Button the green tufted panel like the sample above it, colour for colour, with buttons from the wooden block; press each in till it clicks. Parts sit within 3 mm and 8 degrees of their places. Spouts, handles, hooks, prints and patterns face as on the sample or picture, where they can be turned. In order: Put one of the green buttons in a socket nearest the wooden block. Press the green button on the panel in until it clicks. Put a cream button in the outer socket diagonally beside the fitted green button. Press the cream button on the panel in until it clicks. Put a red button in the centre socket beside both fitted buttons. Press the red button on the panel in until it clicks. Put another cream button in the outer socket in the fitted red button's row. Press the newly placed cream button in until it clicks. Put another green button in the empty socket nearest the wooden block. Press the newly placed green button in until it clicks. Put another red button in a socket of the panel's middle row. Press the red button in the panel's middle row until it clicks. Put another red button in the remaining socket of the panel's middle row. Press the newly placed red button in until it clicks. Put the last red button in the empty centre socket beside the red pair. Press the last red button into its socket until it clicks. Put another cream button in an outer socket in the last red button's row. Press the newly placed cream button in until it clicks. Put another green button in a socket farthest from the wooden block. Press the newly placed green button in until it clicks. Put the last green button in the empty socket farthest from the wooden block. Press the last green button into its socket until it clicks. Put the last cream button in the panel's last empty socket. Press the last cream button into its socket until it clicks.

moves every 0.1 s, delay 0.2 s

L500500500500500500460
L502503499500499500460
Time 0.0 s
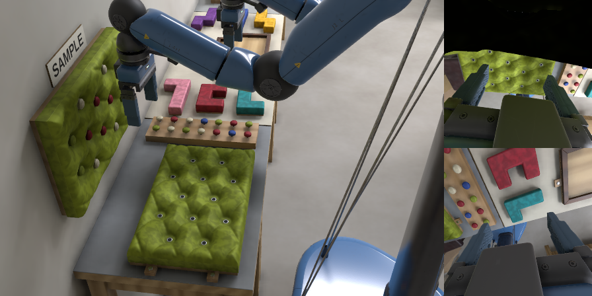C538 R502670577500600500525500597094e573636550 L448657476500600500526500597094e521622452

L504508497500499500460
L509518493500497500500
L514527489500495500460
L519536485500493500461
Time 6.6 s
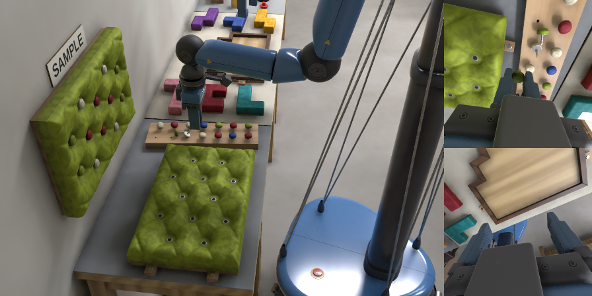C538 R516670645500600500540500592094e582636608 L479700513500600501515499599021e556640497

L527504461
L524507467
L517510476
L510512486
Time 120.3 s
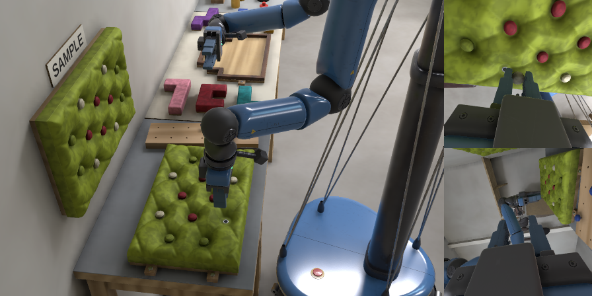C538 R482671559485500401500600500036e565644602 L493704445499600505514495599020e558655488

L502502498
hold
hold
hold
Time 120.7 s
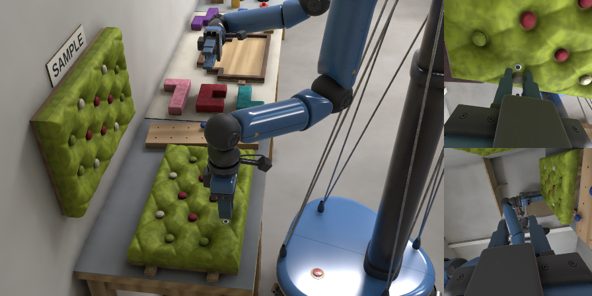C538 R482671559485500401500600500036e565644602 L495706442500600500514500599020e558656489

L498503500
L498505500500501501500
L498506500
L500506500
L500506500
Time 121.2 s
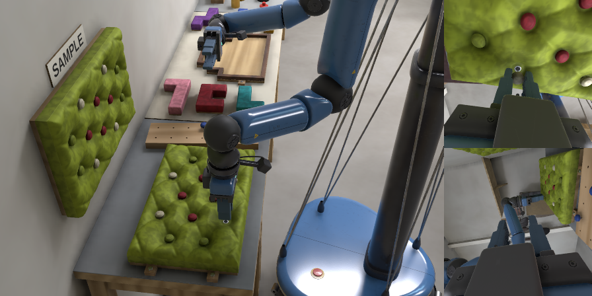C538 R482671559485500401500600500036e565644602 L494708442500600500515500599020e558656489

L500506500500500500512
L500504500
hold
hold
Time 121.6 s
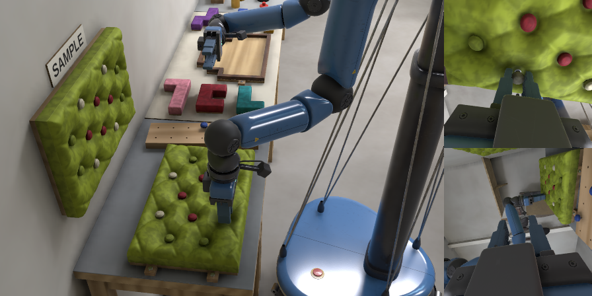C538 R482671559485500401500600500036e565644602 L494710442500600500515500599023e558656489

L500499500500500500468
hold
hold
hold
hold
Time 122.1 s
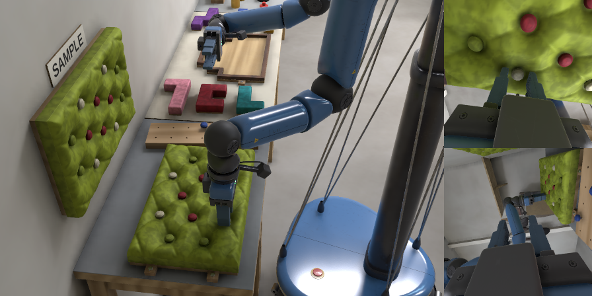C538 R482671559485500401500600500036e565644602 L494710442500600500515500599019e558656489

hold
L501501500
L501504500
L500507500
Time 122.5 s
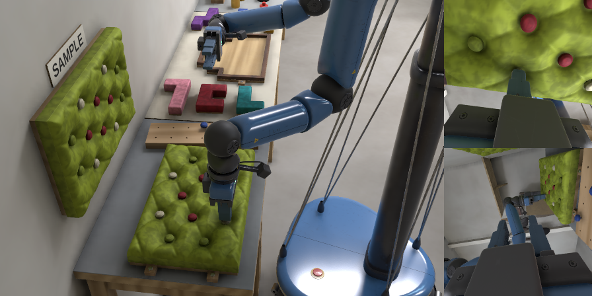C538 R482671559485500401500600500036e565644602 L494710442500600500515500599000e558656489

L500510500
L500512500
L500512500
hold
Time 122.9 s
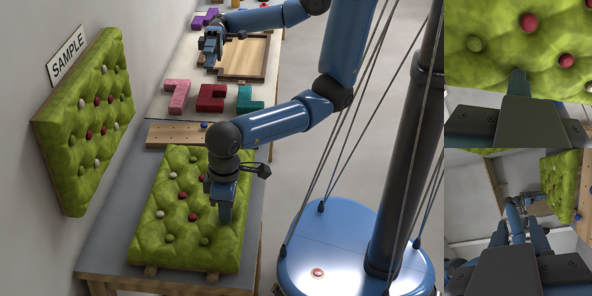C538 R483670560485500401499600500036e565644602 L494711442499600500515501599000e558655488

hold
L500500500501500499540
L502486500501500499540
L509466498500500500540
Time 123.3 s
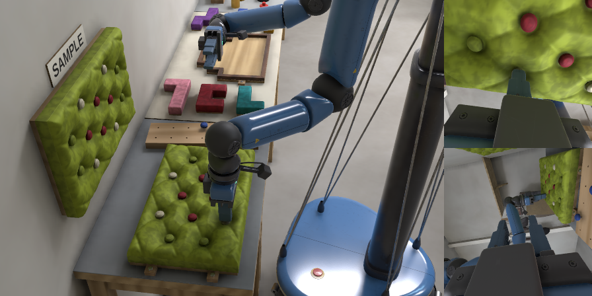C538 R483671559485500401500600500036e565644602 L494710442500600500515500599000e558656489

L518453498500500500540
L524450498500500500540
L519463497499500501540
L508484498500500500540
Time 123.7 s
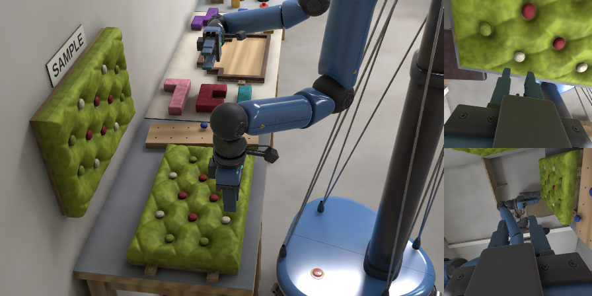C538 R482671559485500401500600500036e565644602 L500693441500600500515500599041e560656489

L501497499500500499539
hold
hold
hold
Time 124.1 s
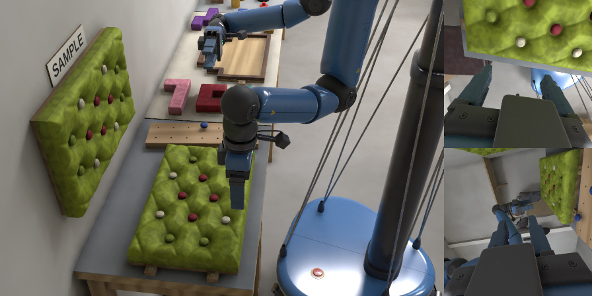C538 R482671559485500401500600500036e565644602 L502689440500600500515500599094e560656489

hold
hold
R500500500
hold
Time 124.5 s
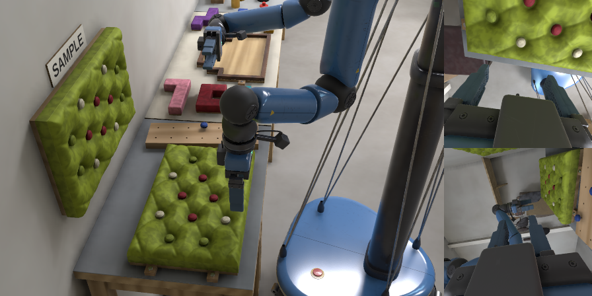C538 R482671559485500401500600500036e565644602 L503689440500600500515500599094e560656489

hold
hold
hold
hold
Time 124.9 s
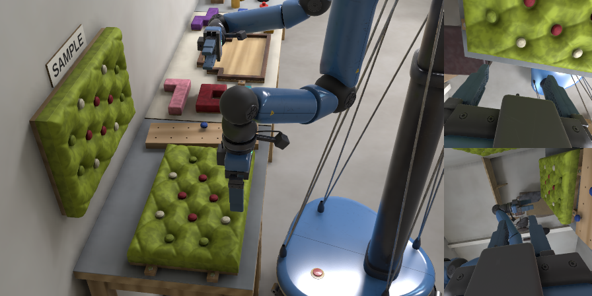C538 R482671559485500401500600500036e565644602 L502689440500600500515500599094e560656489

hold
hold
hold
hold
hold
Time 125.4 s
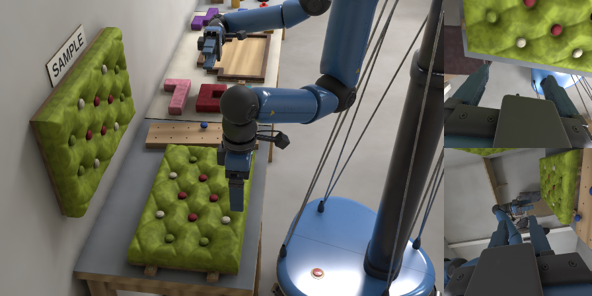C538 R482671559485500401500600500036e565644602 L502689440500600500515500599094e560656489

done
